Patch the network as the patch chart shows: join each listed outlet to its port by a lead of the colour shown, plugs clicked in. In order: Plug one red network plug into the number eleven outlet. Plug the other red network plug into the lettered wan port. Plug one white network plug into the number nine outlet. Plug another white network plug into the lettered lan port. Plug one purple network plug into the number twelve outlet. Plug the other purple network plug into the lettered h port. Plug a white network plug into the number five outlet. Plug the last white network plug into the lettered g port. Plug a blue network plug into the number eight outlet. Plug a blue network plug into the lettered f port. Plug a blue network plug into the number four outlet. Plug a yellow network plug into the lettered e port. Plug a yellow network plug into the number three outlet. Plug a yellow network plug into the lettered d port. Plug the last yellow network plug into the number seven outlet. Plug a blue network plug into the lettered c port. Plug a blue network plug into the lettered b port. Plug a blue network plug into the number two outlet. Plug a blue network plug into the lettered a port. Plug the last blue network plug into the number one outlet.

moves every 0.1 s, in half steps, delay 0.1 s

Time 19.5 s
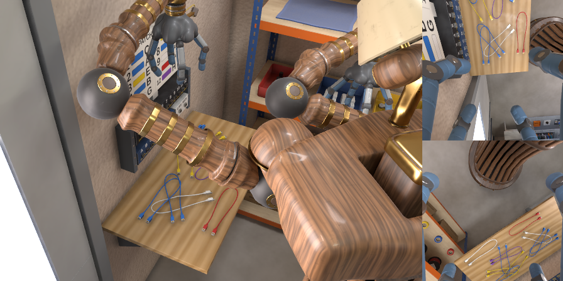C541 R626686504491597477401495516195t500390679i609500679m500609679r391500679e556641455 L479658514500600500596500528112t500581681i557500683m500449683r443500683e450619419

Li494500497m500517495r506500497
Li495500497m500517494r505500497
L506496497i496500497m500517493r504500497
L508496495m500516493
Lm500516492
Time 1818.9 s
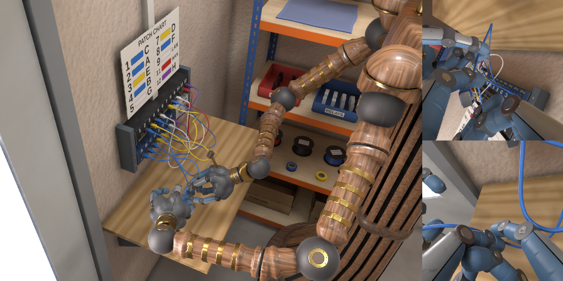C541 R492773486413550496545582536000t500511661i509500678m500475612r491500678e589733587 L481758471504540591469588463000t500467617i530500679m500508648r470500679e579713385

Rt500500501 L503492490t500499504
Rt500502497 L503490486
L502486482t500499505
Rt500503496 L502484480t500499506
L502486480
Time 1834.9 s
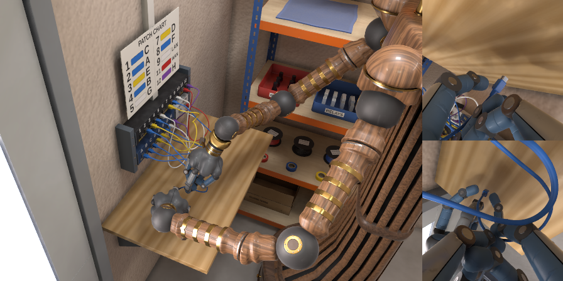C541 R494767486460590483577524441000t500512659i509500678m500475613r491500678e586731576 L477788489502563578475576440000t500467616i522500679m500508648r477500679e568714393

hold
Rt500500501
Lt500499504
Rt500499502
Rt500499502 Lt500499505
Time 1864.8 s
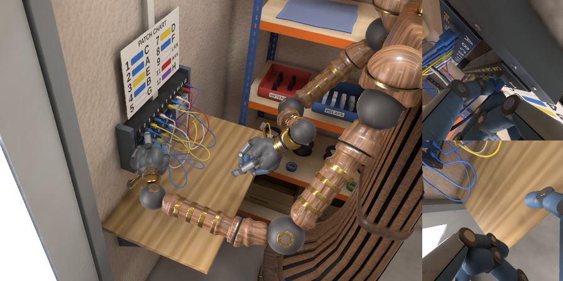C541 R536746493434574509561560448000t500518653i575500679m500476611r475500679e596740579 L454734515482503598402503482000t500467616i511501678m499508648r489500678e566732415

hold
L492498503
Rt500504496 L490498505
Rt500504497 L488498505
Rt500504497 L486498505
hold
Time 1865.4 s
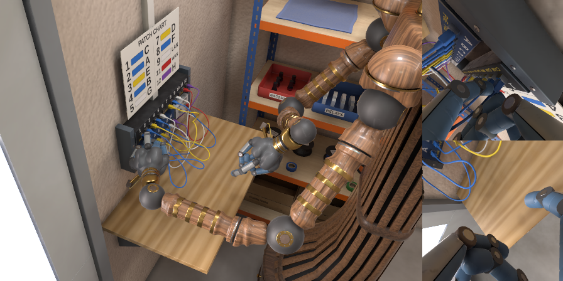C541 R536746493434574509561560449000t500517653i575500679m500476611r475500679e596741579 L453734515482503598402503482000t500467616i511499678m499508648r489499678e565732416

Rt500505494 Li486502492r514503492
Rt500505493 Lt500499503i484504490r516505490
Rt500505494 Li484507490r516507490
Lt500499504i484512490r516512490
Li484512490r516512490
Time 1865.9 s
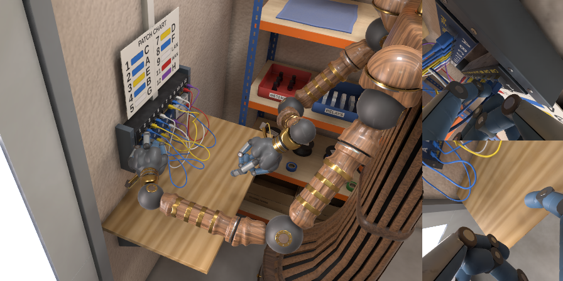C541 R536746493434574509561560448000t500518652i575500679m500476610r475500679e596741579 L452734515482503598402503482000t500467616i511495678m499508648r489495678e565732416

Rt500504497 L497500506t500499506
Rt500504497 L498500504
Rt500504497 L502500504
L506500503
Rt500505494 L508498501
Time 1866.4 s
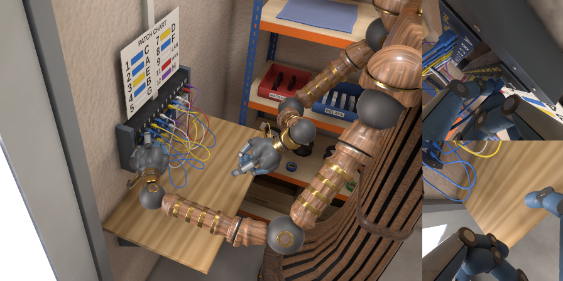C541 R536746493434574509561560448000t500517654i575500679m500476611r475500679e596741579 L454734515482503598402503482000t500467616i511501678m499508648r489500678e566732415

Rt500505493 L506498501
hold
hold
Rt500504496
Rt500504497 Lt500499505i508500501r492500501
Rt500504497
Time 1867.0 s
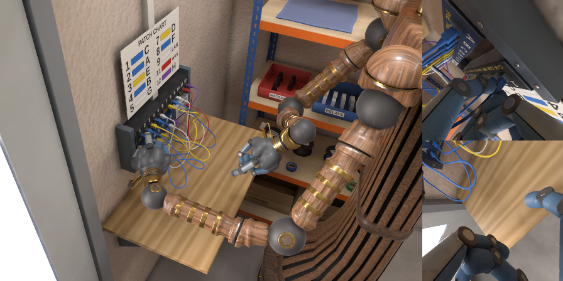C541 R536746493434574509561560448000t500518652i575500679m500475610r475500679e596741579 L455734515482503598402503482000t500467616i511504678m499508648r489504678e567733415

Rt500504498 Lt500499506
Rt500505497 Li508500501r492500501
Rt500505494 Lt500499504i503498500r496498500
Lt500499503i501497500r499497500
Li499497500
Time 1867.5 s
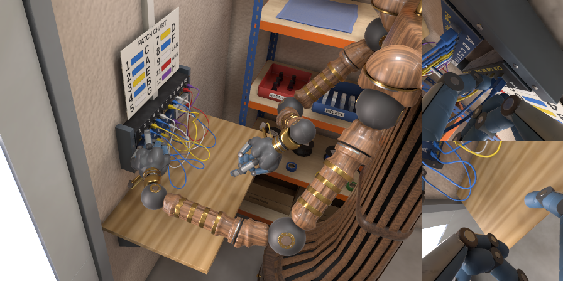C541 R535746493434575509561560448000t500518654i575500679m500476611r475500679e596741579 L454734515481503598402503481000t500467616i521504679m499508648r479503679e567733415

Lt500499504i499498500
Lt500499505
Rt500504497 Lr500499500
Lt500499506i500499500
Rt500504497
hold
Rt500505494 Lt500499504
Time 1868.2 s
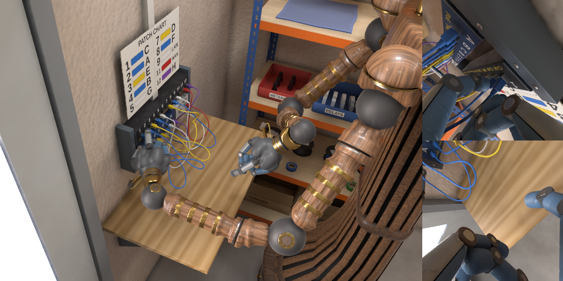C541 R536746493434574509561560448000t500517654i575500679m500476611r475500679e596741578 L454734515481503598402503481000t500467616i520500679m499508648r480500679e567733415

Rt500505493 L506498495t500500503
L509498487
L510498475t500499504
Rt500504496 L513498463
Rt500504497 L513498447t500498505m501509492
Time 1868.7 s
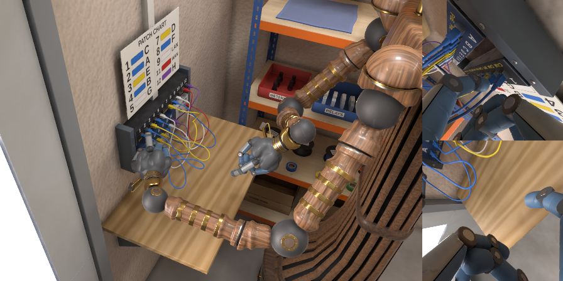C541 R536746493434575509561560448000t500518652i575500679m500476610r475500679e596741578 L455734511481503598402503481000t500467616i520500679m499508648r480500679e569733414

Rt500504497 L512496433t500499506
Rt500504498 L515496422498500496500t500499506
Rt500505497 L523496418497500492500
Rt500505494 L535492417495502486500t500499503
L545490420492502481500
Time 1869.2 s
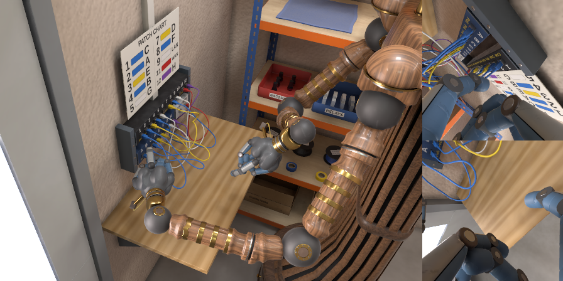C541 R535746493434575509561560448000t500517654i575500679m500476611r475500679e596741579 L460734490481505598402507480000t500467617i520500679m500508649r480500679e576733406

L557488421490500475500
L568486424489500471500t500499504
L564486434492502473500
Rt500504496 L554490447492502477500t500499505
Rt500504497 L539492462492502483500t500499506
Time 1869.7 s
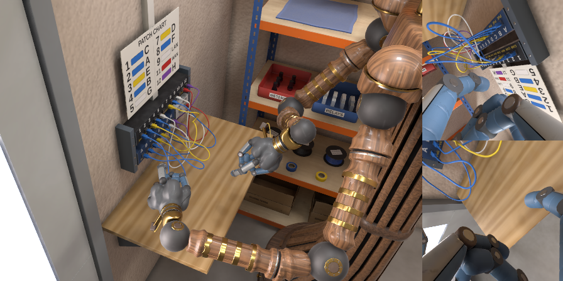C541 R536746493434574509561560448000t500518652i575500679m500476610r475500679e596741579 L475732469483517597407529478000t500467616i520500679m500508648r480500679e590727391

Rt500504497 L526494476495502488500
L515496489
Rt500505494 L506498497500502498500t500499503
Rt500505493
Rt500505494
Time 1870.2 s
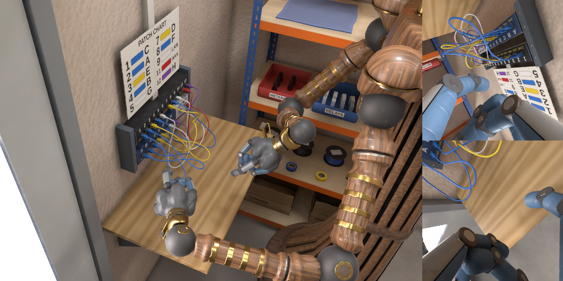C541 R535746493434575509561560448000t500518653i575500679m500476610r475500679e596741579 L480731464485521597409535478000t500467616i520500679m500508648r480500679e595724386

L506496499t500499504
L511494491
Rt500504497 L518494478t500498505
Rt500504497 L529492463t500498506
Rt500504497 L538490450
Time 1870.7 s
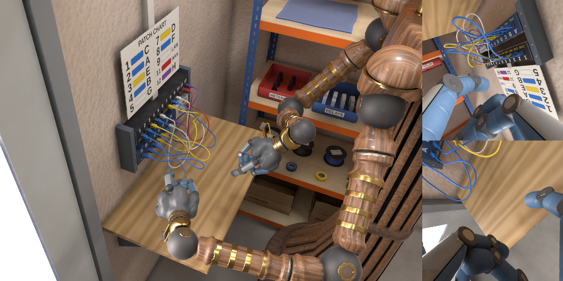C541 R536746493434575509561560448000t500518653i575500679m500476610r475500679e596741579 L482731461485521597409535478000t500467616i520500679m500508648r480500679e596724385

L541490444
Rt500505494 L539490444t500499503m500509491
Rt500505493 L532492457t500500503
Rt500505494 L524494472
L513496487t500499504
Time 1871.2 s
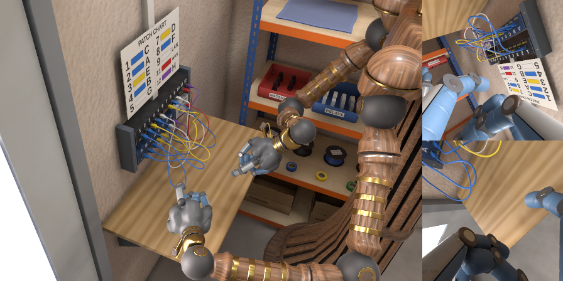C541 R536746493434574509561560448000t500518652i575500679m500476610r475500679e596741579 L492729447484521596409535478000t500467616i520500679m500508648r480500679e606723382

hold
Rt500504496 Lt500499505
Rt500504497 Lt500499506
Rt500504497 Lt500503518i508500500m500507499r492500500
Lt500514532m500488512
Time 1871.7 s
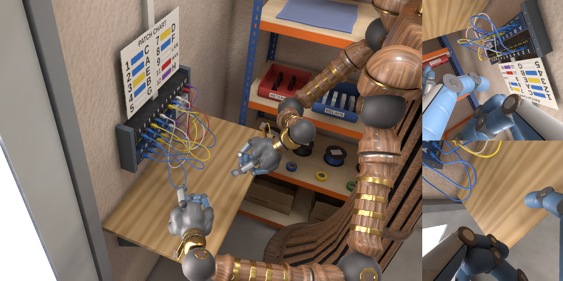C541 R535746493434575509561560448000t500517653i575500679m500476610r475500679e596741579 L492728445485521597409535478000t500467616i520500679m499508648r480500679e607722381

Rt500505494 Li508500500m501488512r492500500
Rt500505493 Lt500510516i510500501m501487511r490500501
Rt500505494 Lt500511513i511500502m500486510r489500502
Lt500514518i512500502m500485509r488500502
Lt500516520i512500502m500485509r488500502
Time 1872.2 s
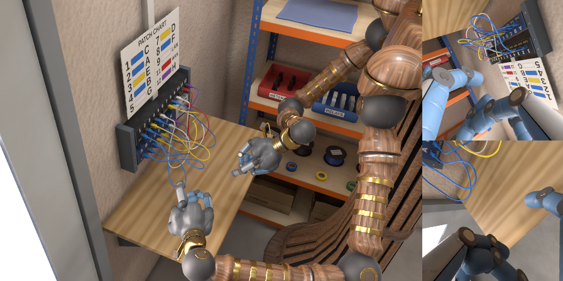C541 R536746493434574509561560448000t500518652i575500679m500476610r475500679e596741579 L492728445485521597409535478000t500479638i535500680m500488668r465500680e607722381

Rt500504497 Lt500517519i512500502m500484508r488500502
Rt500504497 Lt500518515i513500501m500484507r488500501
Rt500504497 Lt500518513i512500501m500483506r488500501
Lt500519511i512500500m500485504r488500500
Rt500505494 Lt500518508i512500500m500486503r488500500
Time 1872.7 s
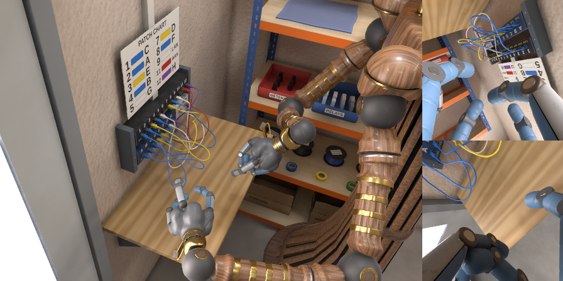C541 R536746493434574509561560448000t500517654i575500679m500476610r475500679e596741579 L492728445485521597409535478024t500507666i552500682m500463680r448500682e607722381

Rt500505493 Lt500512503i512500500m500487502r488500500
Rt500493507i510500500m500500507r492500499 Lt500512502i513500499m500487501r487500499
Rt500482515m500505514 Lt500512502i513500499m500488501r487500499
Rt500488506m500505514r490500501 Lt500515503i512500498m500488500r488500498
Rt500488505m500506514r487500503 Lt500529509i512500498m500488499r487500498
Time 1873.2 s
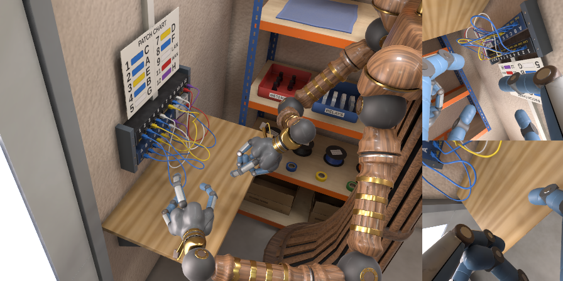C541 R536746493434574509561560448000t500507663i583500679m500478619r469500678e596741579 L492728445485521597409535478065t500528673i571500681m500444682r430500681e607722381

Rt500486506m500507514r486500503 Lt500530508i512500498m500488499r487500498
Rt500483509m500507513r487500502 Lt500529505m500488499
Rt500480510m500508513r487500501 Lt500523500m500487499r495500499
Rt500476511m500509513r487500501 Lt500521498m500487498
Rt500476510m500510513r487500501 Lt500519498m500488498
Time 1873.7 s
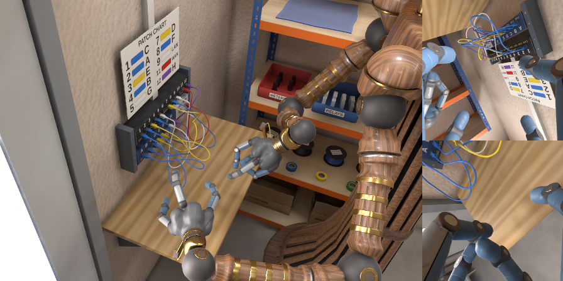C541 R536746493434574509561560448000t500487671i584500679m500487636r453500681e596741579 L492728445485521597409535478118t500566682i584500679m500428681r416500679e607722381

Rt500477506m500510512r487500500 Lt500512498m500491498
Rt500479503m500511512r487500500
Rt500480502m500512511r488500499
Rt500479501m500513511r488500499
Rt500479500m500513510r488500498
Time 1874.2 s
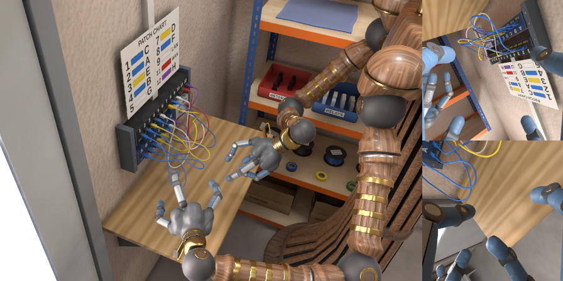C541 R536746493434574509561560448031t500451682i584500679m500502655r434500682e596741579 L492728445485521597409535478150t500585679i584500679m500415679r415500679e607722381

Rt500480499m500514510r488500498
Rt500480497m500514509r489500498
Rt500484497m500515508
Rm500516508
Rm500516507
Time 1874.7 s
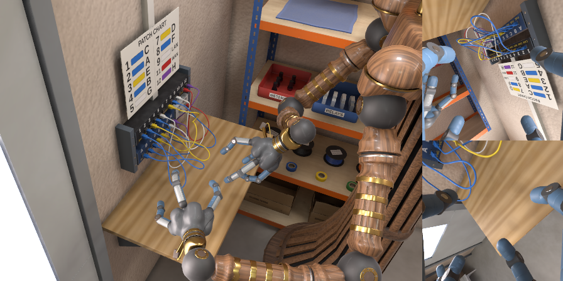C541 R536746493434574509561560448083t500420680i584500679m500522670r417500679e596741579 L492728445485521597409535478150t500585679i584500679m500415679r415500679e607722381

Rm500516506
Rm500517505
Rm500517505r499500500
Rm500518504
Rm500517502
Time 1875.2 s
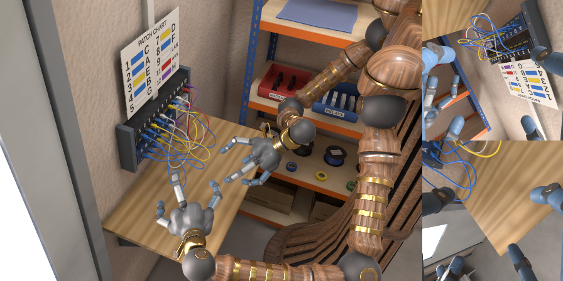C541 R536746493434574509561560448112t500416679i584500679m500547680r416500679e596741579 L492728445485521597409535478150t500585679i584500679m500415679r415500679e607722381

Rm500514501
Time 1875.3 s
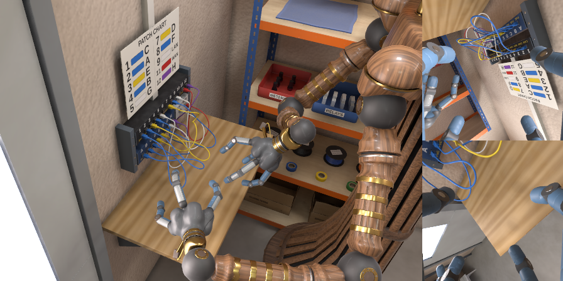C541 R536746493434574509561560448120t500416679i584500679m500555682r416500679e596741579 L492728445485521597409535478150t500585679i584500679m500415679r415500679e607722381

Rm500513500
Rm500513499
Rm500512498
Rm500512498
Rm500512498
done
